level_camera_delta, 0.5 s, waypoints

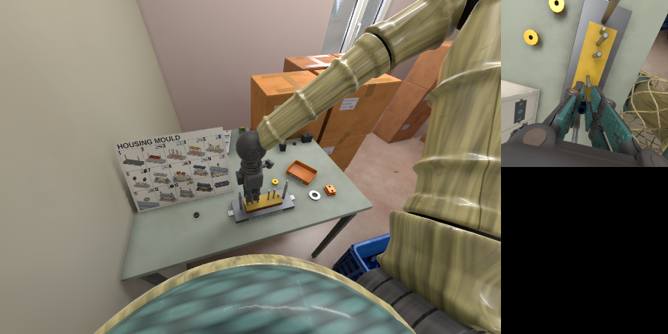R 3 523 359, 0 100 0, 27 0 -96, 14. Base. Head -13 46. Camera 624, 0 72 69, 100 0 0

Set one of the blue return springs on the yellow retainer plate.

R499506500500500500494 B500500499 E501500
